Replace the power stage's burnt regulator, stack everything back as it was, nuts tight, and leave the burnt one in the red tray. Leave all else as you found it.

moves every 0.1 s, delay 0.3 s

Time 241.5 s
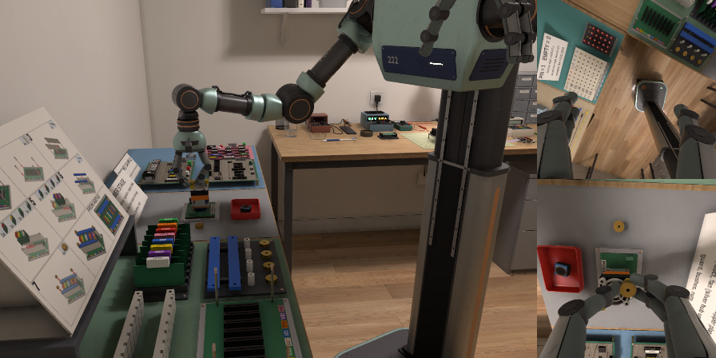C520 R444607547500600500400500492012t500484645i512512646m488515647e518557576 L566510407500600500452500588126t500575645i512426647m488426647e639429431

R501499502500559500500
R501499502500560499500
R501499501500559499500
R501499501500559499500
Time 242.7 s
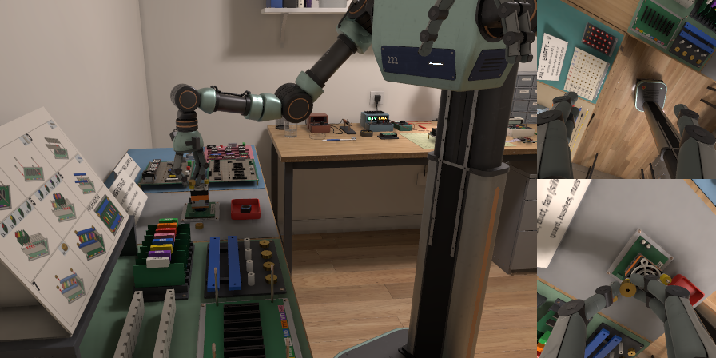C520 R443607547500600500575500566012t500484645i512512646m488515647e517556576 L566510407500600500452500588126t500575645i512426647m488426647e639429431

R501499500500500500500t500506497i500497498m500493497
Rt500506498i500497499m500494498
Rt500503499i500499500m500497499
R502499500500498500500t500499500i500501500m500501500
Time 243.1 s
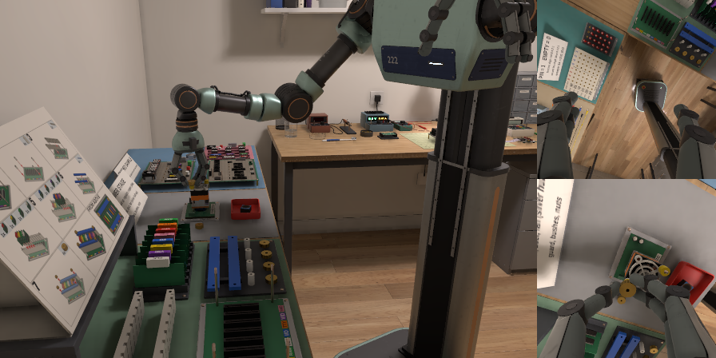C520 R443607547501600500586500552013t500484645i512512646m488515647e517556576 L566510407500600500452500588126t500575645i512426647m488426647e639429431

R502499500500495500500t500498500i500502500m500502500
R502499500500490500500t500497500i500503500m500503500
R501499500500478500500t500496500i500504500m500504500
R501499500500465500500
R501499500500454501500t500499500
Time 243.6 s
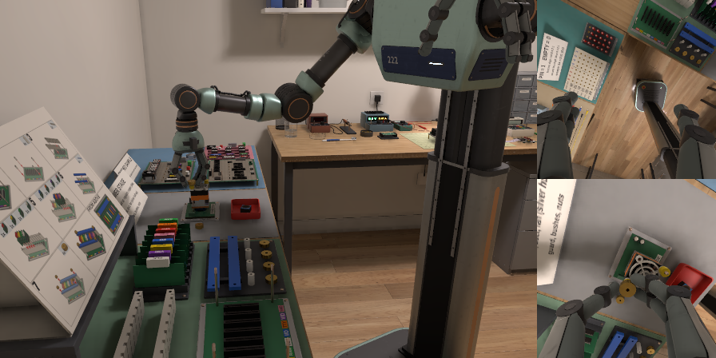C520 R443607547501600500583500556016t500482645i512514646m488517647e517556575 L566510407500600500452500588126t500575645i512426647m488426647e639429431

R502499500500446501500i500503500
R502499501500443500500t500499500i500503500m500501500
R502499501500441500500
R501499501500441500500
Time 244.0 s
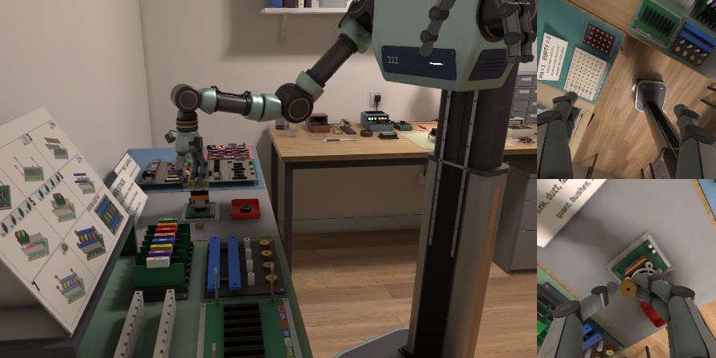C520 R443607546500600500543500590023t500479645i512518646m488520647e517556575 L566510407500600500452500588126t500575645i512426647m488426647e639429431

R502499501500441500500
R502499502500441500500
R502499502500441500500
R501499502500441500500
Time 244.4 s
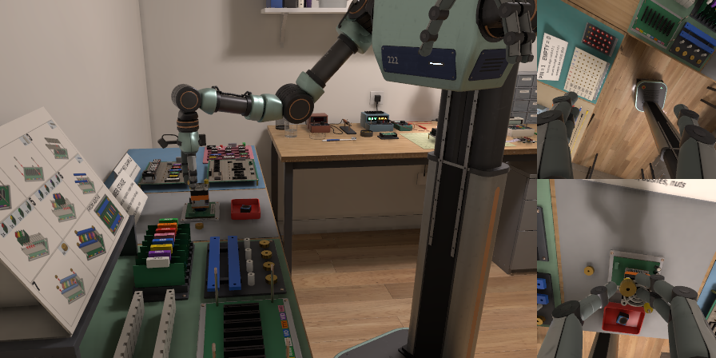C520 R444607546500600500462500592025t500478645i512520646m488521647e517557575 L566510407500600500452500588126t500575645i512426647m488426647e639429431

R501499501500442500500
R501499502500442500500
R501499502500441500500
R500499502500441500500
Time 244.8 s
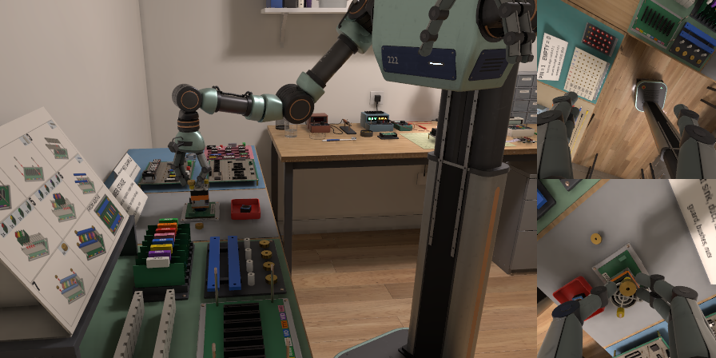C520 R444607547500600500405500533026t500478645i512520646m488521647e518557576 L566510407500600500452500588126t500575645i512426647m488426647e639429431

R500499501500441500500
R500499501500441500500
R500499501500442500500
R500499501500443500500
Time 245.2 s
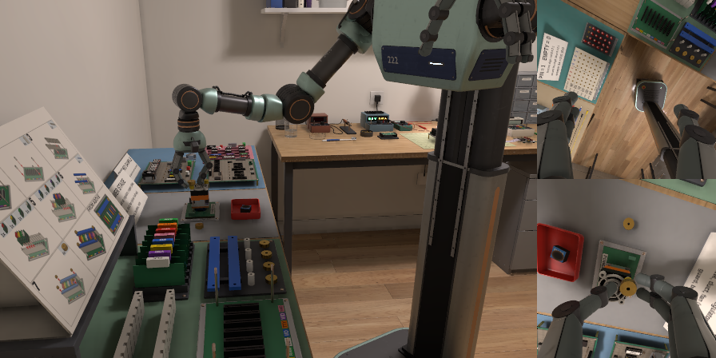C520 R444607547500600500413500451026t500478645i512520646m488521647e518557576 L566510407500600500452500588126t500575645i512426647m488426647e639429431

R500499501500450500500
R500499501500459500500
R500499501500476500500
R501499501500491500500
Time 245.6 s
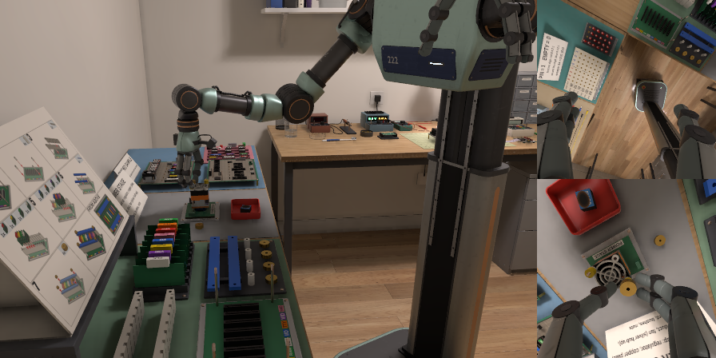C520 R444607547500600500477500403026t500478645i512520646m488521647e518557576 L566510407500600500452500588126t500575645i512426647m488426647e639429431

hold
hold
R501499500t500503501i500497501m500495500
R501499500500501500500t500504501i500496501
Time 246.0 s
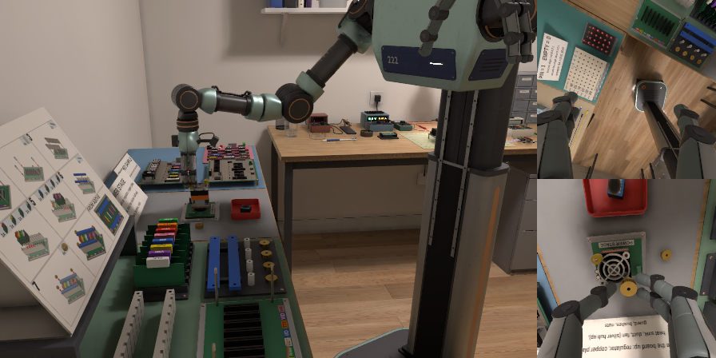C520 R443607548500600500506500400026t500478645i512520646m488521647e517557576 L566510407500600500452500588126t500575645i512426647m488426647e639429431

R501499500499502500500t500504500i500496500m500494500
R501499501499503500500t500506500i500494500m500494500
R501499501500504500500t500506500i500494500m500494500
R501499501500507500500t500505500m500499500
R501500501500516500500t500509495i500492496m500491496
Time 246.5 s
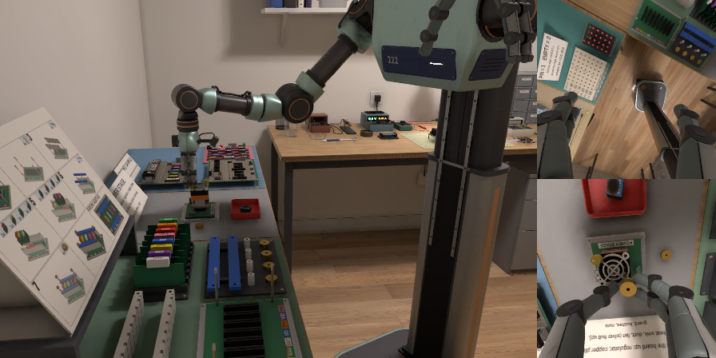C520 R443607547500600500505500400019t500481646i512517647m488517647e517557576 L566510407500600500452500588126t500575645i512426647m488426647e639429431

R501500501500525500500t500519490i500485493m500484492
R501500501500532500500t500519490i500485493m500483493
R501499501500538500500t500519491i500485494
R502498500500539500500
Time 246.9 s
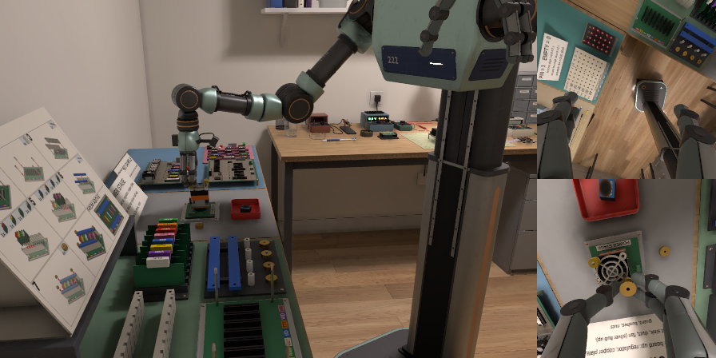C520 R444607547500600500492500400013t500484646i512514647m488515647e517557576 L566510407500600500452500588126t500575645i512426647m488426647e639429431

R501498500500540500500
R501499500500541500500m500484493
R501498500500541500500
R501498500500540500500
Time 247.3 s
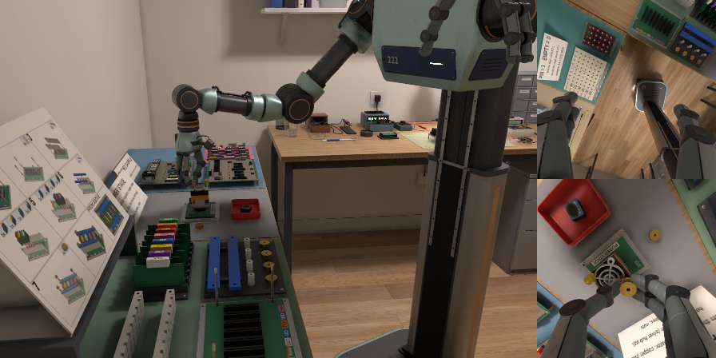C520 R444607547500600500445500417011t500485645i512514646m488514646e518557576 L566510407500600500452500588126t500575645i512426647m488426647e639429431

R501499500500540500500
R501499500500540500500
R501498500500541500500
R501498500500540500500
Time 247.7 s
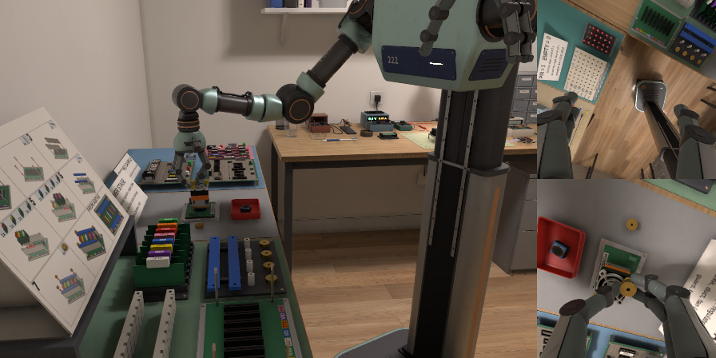C520 R444607547500600500408500461011t500485645i512513646m488513646e518557576 L566510407500600500452500588126t500575645i512426647m488426647e639429431

R501499500500540500500t500519491
R501498500500540500500t500522489i500483492m500482492
R500498500500541500500t500524487i500481491m500480491
R500499500500541500500t500527486i500479490m500478490
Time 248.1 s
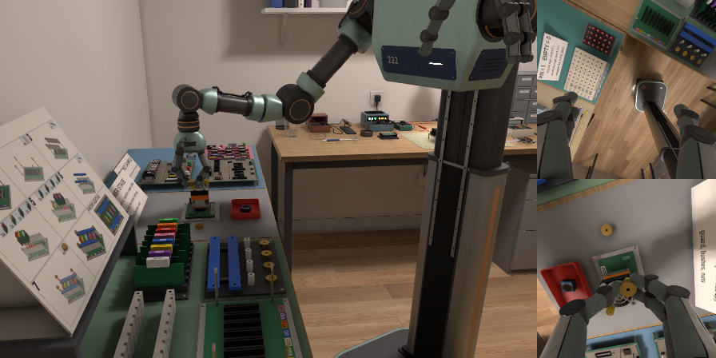C520 R444607547500600500402500518011t500485645i512513646m488513646e518557576 L566510407500600500452500588126t500575645i512426647m488426647e639429431

R500498501500539500500
R500498501500530500500
R500498501500520500500
R501498501500515500500
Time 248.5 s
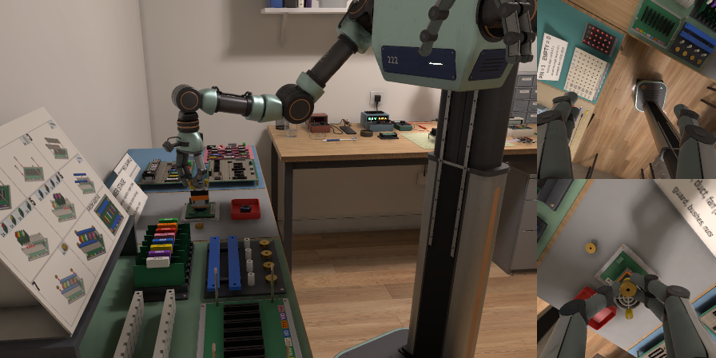C520 R444607546500600500427500569010t500486645i512513646m488513646e518557575 L566510407500600500452500588126t500575645i512426647m488426647e639429431

R501499501500500500500
hold
hold
hold
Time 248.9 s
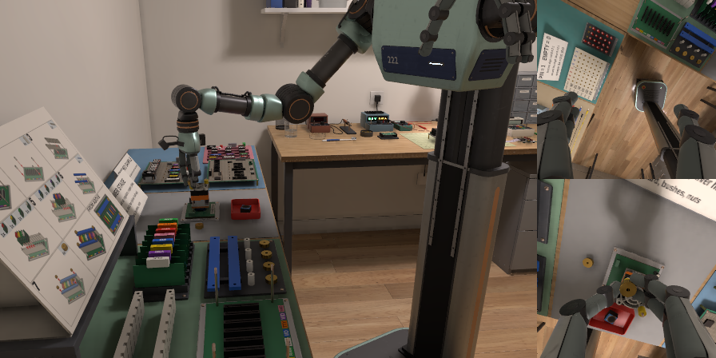C520 R444607546500600500454500589010t500486645i512513646m488513646e517557575 L566510407500600500452500588126t500575645i512426647m488426647e639429431

hold
R501499501500502500500
R501499501500510500500
R500499501500518500500
R500499501500523500500
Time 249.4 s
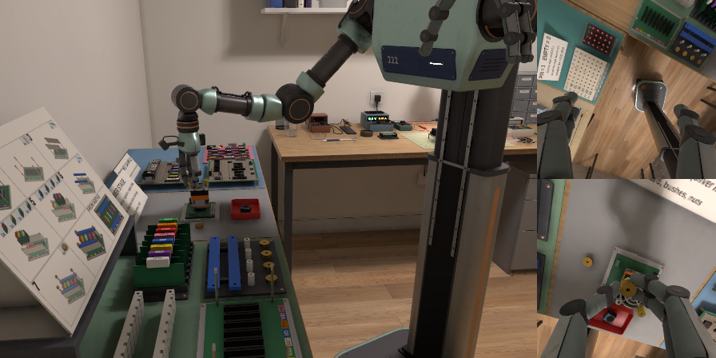C520 R444607546501600500450500587010t500486645i512513646m488513646e517557575 L566510407500600500452500588126t500575645i512426647m488426647e639429431

R500499501500524500500
R500499501500523500500
R500499501500523500500
R501499501500524500500
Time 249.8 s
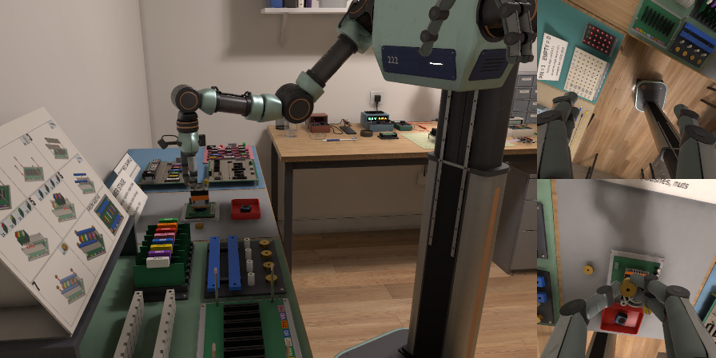C520 R444607546501600501473500596010t500486645i512513646m488513646e517557575 L566510407500600500452500588126t500575645i512426647m488426647e639429431

R501499501500522500500
R501499501500515500500i500481491m500477489
Ri500483492
hold
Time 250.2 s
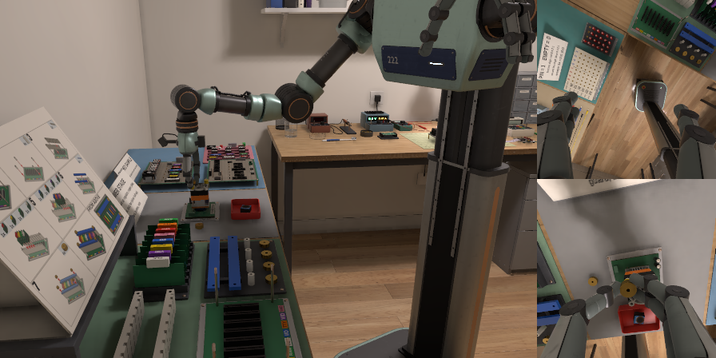C520 R443607546501600501506499600010t500486645i512511646m488514647e517556575 L566510407500600500452500588126t500575645i512426647m488426647e639429431

hold
R503498501499500500500t500521490i500488495m500481492
Rt500507497i500496498m500493498
R503497501t500499500i500501500m500501500
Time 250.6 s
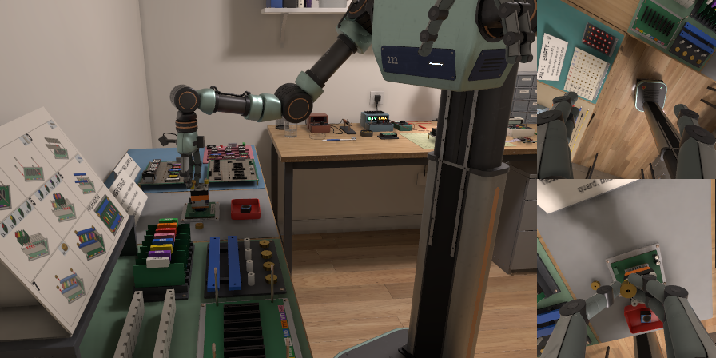C520 R443607546501600501515499599010t500486645i512510645m488515647e517556575 L566510407500600500452500588126t500575645i512426647m488426647e639429431

Rt500498500i500502500m500502500
R502497500t500498500i500503500m500503500
R502496500t500497500i500503500m500504500
R502491500t500491500i500511500m500509500
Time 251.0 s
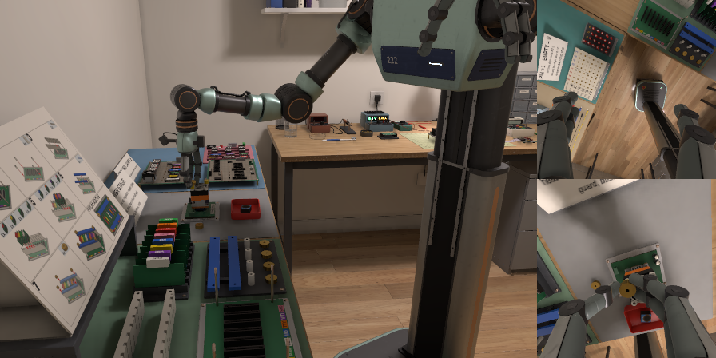C520 R443607547501600500515500599014t500483645i512512646m488516647e517556575 L566510407500600500452500588126t500575645i512426647m488426647e639429431

R502486499500498501500i500513500
R503484493500487501500t500495500m500505500
R506488487500474500500i500504500m500502499
R509493479500461500500
